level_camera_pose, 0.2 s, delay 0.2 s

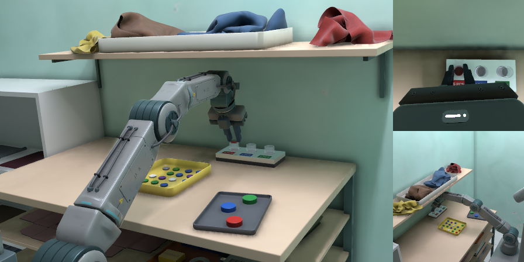R 98 384 1446, 21 87 44, 90 0 -44, 22. Base. Camera 451, -2 24 97, 100 6 0
R524596612521587544590500456022 B500500500

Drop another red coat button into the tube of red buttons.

R524597612522587544590500456020
